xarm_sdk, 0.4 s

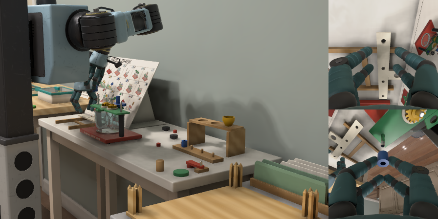R 357 203 187, -21 26 -94, -79 -62 0, 14, tips 19 -15 130, 19 15 131, -19 8 128, -19 -6 127. L 464 403 54, 0 0 -100, 98 -19 0, 38, tips 18 27 131, 19 -27 131, -19 -27 131, -19 27 131. Base. Camera -755 -1329 430, 69 70 -18, 71 -70 0
right.set_servo_cartesian([357.3, 202.9, 187.1, 180.0, 19.7, -52.0])
right.set_gripper_position(103)
right.move_thumb(18.7, -15.0, 130.4)
right.move_index(18.6, 14.7, 130.9)
right.move_middle(-18.6, 8.2, 127.6)
right.move_ring(-18.6, -6.0, 127.3)
left.set_servo_cartesian([464.2, 403.2, 53.5, 179.7, 0.0, 79.0])
left.set_gripper_position(289)
left.move_thumb(18.3, 27.4, 131.0)
left.move_index(18.6, -26.8, 131.3)
left.move_middle(-18.6, -26.7, 131.2)
left.move_ring(-18.6, 27.2, 131.4)
base.move(0.0, 0.0, 0.0)

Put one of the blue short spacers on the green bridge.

right.set_servo_cartesian([364.4, 194.1, 181.1, 179.4, 19.6, -52.2])
right.set_gripper_position(0)
right.move_thumb(18.7, -8.1, 128.3)
right.move_index(18.6, 3.6, 126.7)
right.move_middle(-18.6, 7.0, 127.5)
right.move_ring(-18.6, -4.8, 126.7)
left.set_servo_cartesian([464.0, 403.3, 53.4, 179.8, 0.0, 79.0])
left.set_gripper_position(292)
left.move_thumb(18.3, 27.3, 131.0)
left.move_index(18.6, -26.7, 131.2)
left.move_middle(-18.6, -26.8, 131.2)
left.move_ring(-18.6, 27.3, 131.3)
base.move(0.1, -0.1, 0.0)
